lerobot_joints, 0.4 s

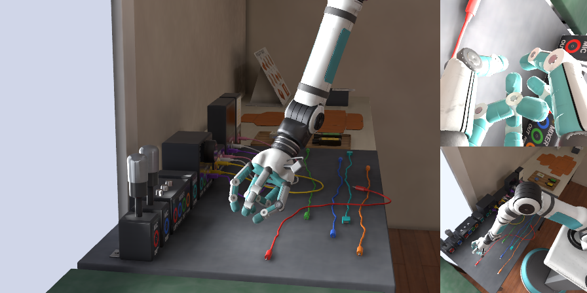R joints -26 59 101 -41 -24 92, 612 347 69, 42 50 -76, 88 -43 20, 24, tips 0 -24 146, 25 -8 147, 15 22 146, 5 -7 131, 20 7 93. Torso joints 813. Base. Camera 407 1730 519, 18 -96 -21, -98 -19 0
{"j1.pos": -26.2, "j2.pos": 59.1, "j3.pos": 101.2, "j4.pos": -40.6, "j5.pos": -24.2, "j6.pos": 91.6, "grip.pos": 15, "thumb_x.pos": 0.0, "thumb_y.pos": -24.4, "thumb_z.pos": 146.4, "index_x.pos": 24.7, "index_y.pos": -8.1, "index_z.pos": 146.7, "middle_x.pos": 15.5, "middle_y.pos": 21.5, "middle_z.pos": 146.2, "ring_x.pos": 5.2, "ring_y.pos": -6.9, "ring_z.pos": 131.2, "little_x.pos": 19.9, "little_y.pos": 6.5, "little_z.pos": 93.0, "t1.pos": 812.7, "forward.pos": 0.0, "left.pos": 0.0, "turn_left.pos": 0.0}

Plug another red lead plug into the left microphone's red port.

{"j1.pos": -24.1, "j2.pos": 60.5, "j3.pos": 99.7, "j4.pos": -65.3, "j5.pos": -30.7, "j6.pos": 98.7, "grip.pos": 15, "thumb_x.pos": 0.0, "thumb_y.pos": -24.5, "thumb_z.pos": 146.4, "index_x.pos": 24.7, "index_y.pos": -8.2, "index_z.pos": 146.7, "middle_x.pos": 15.5, "middle_y.pos": 21.7, "middle_z.pos": 146.2, "ring_x.pos": 5.2, "ring_y.pos": -6.8, "ring_z.pos": 131.0, "little_x.pos": 20.3, "little_y.pos": 6.7, "little_z.pos": 93.5, "t1.pos": 812.7, "forward.pos": -0.1, "left.pos": 0.1, "turn_left.pos": 0.0}
